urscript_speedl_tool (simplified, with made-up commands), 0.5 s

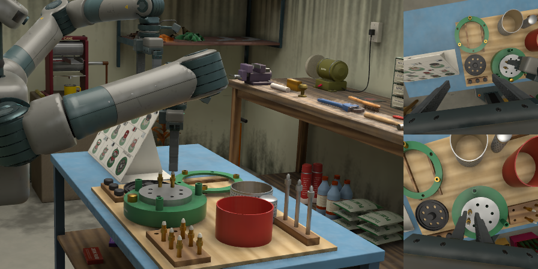R -61 499 1792, 0 100 0, 3 0 -100, 23. L -155 321 2000, 0 100 0, 40 0 -92, 128. Base. Camera 646, 1 22 98, 100 -4 0

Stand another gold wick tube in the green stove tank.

right: speedl(in_tool([0.019, 0.169, -0.042, 0.00, 0.00, -0.27]), a=5)
right: rq_move(198)
left: speedl(in_tool([0.000, 0.001, 0.000, 0.00, 0.00, 0.00]), a=5)
left: rq_move(0)
set_base([0.000, 0.000, 0.000])
